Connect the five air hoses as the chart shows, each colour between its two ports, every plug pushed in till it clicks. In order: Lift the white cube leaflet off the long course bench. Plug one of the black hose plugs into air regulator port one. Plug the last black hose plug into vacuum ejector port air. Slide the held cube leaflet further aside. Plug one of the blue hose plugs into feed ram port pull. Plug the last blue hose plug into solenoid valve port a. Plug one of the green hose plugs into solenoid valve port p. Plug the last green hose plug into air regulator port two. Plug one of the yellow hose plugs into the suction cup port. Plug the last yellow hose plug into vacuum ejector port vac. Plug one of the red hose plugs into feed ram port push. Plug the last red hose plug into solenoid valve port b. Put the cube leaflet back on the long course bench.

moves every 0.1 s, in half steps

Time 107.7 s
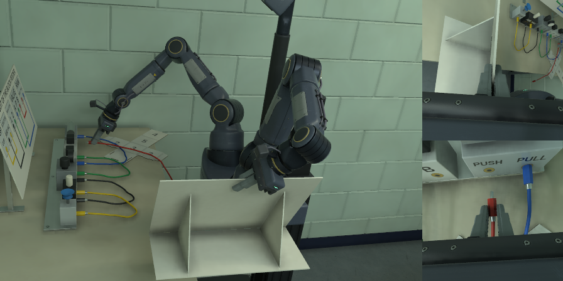C524 R397725702452587488476500597013e480621726 L530648504435571528481450585003e573587563

hold
hold
R501496497
R502478480500502500500
R504458460501510497500
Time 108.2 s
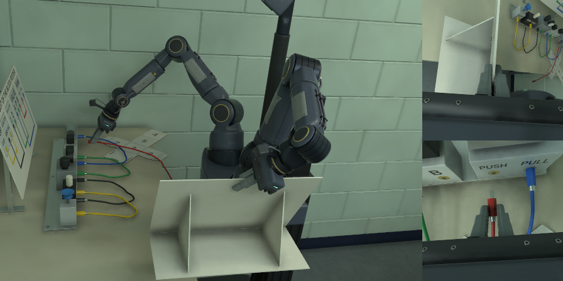C524 R397722699452587489478500597013e480620725 L530648504435571528481450585003e573587563

R508446451501530497500
R509440450501552497500
R509434453500566496500
R510432459500570496500
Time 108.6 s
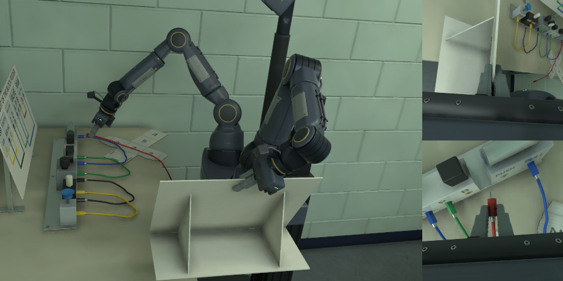C524 R398709688454589507518501598013e481607704 L530648504435571528481450585003e573587563

R514426461501570497500
R517412462502568499500e520468429
R521402466503564501500
R527394472503560501500
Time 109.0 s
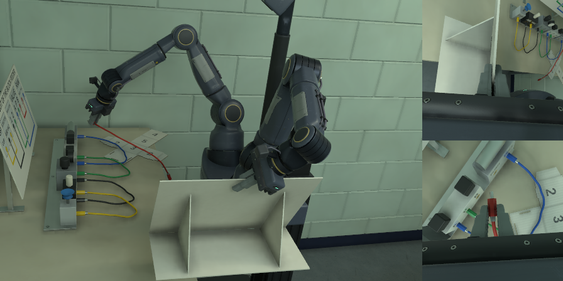C524 R402690680463588529562500578013e486599690 L530648504435571528481450585003e573587563

R533398470504544502500
R538402463504526502500
R542408453505510504500
R544412445505498504500
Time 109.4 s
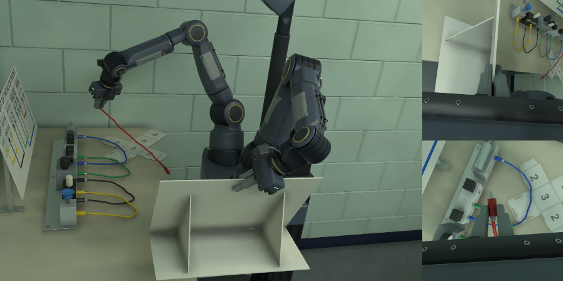C524 R410669671466586537574500567013e494594686 L531648504435571528481450585003e573587563

R547418439505490504500
R548420436506486506500
R546426434509482506500
R545426432507482507500
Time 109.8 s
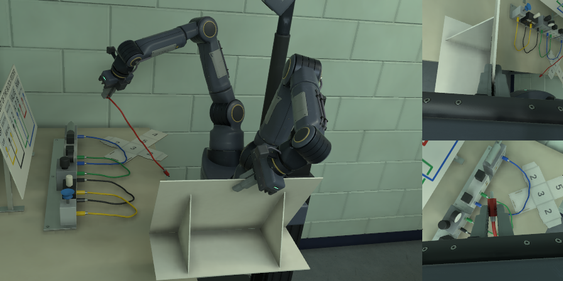C524 R420652656457582537565500576013e502590685 L531648504435571528481450585003e573587563

R547426431506482506500
R548428433505484504500
R548430433503488505500
R546430434503492505500
